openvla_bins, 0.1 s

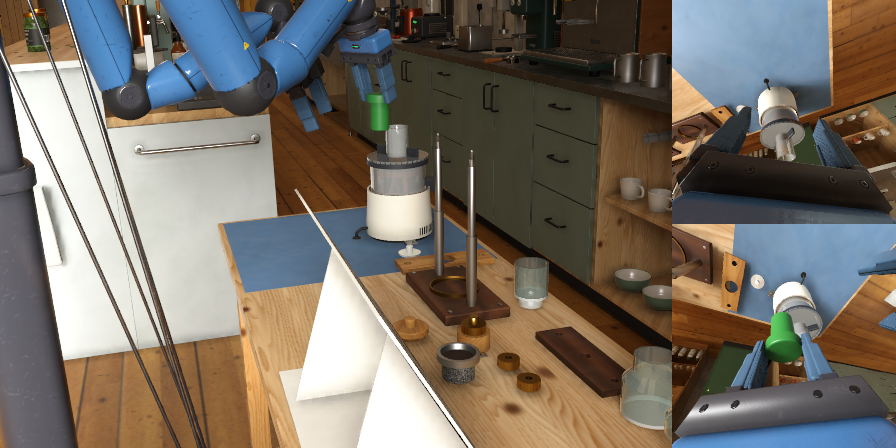R 80 -248 1466, 26 82 51, -71 -19 68, 47. L -37 -222 1573, 37 84 39, 25 -50 83, 88. Base. Camera 524, -5 -95 -30

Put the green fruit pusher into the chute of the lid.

135 122 142 129 121 125 102 128 128 128 128 128 128 238 128 128 128
